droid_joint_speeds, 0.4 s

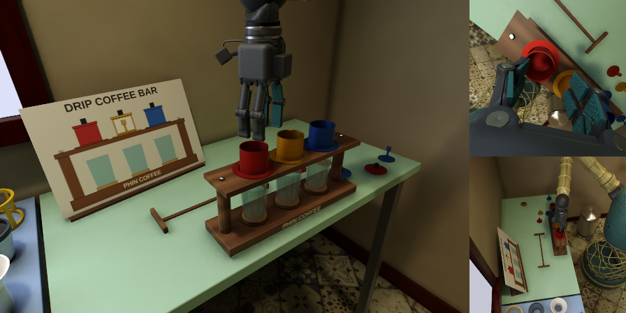R joints 132 25 69 110 125 78 -129, 601 36 242, 1 0 -100, 39 -92 0, 65. Torso joints 459. Camera 210 368 433, 74 -50 -45, -58 -82 -3

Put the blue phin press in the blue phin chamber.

[0.24, 0.42, -0.19, 0.24, -0.12, -0.03, 0.39, 0.44, -0.001]
